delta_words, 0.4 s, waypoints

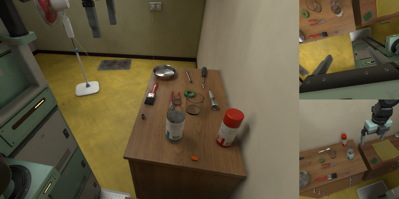R -133 136 502, 0 100 0, -19 0 -98, 110. Camera 679, -2 64 77, 100 3 0

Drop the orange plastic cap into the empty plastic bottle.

R right 25 down 24 near 10 close 45
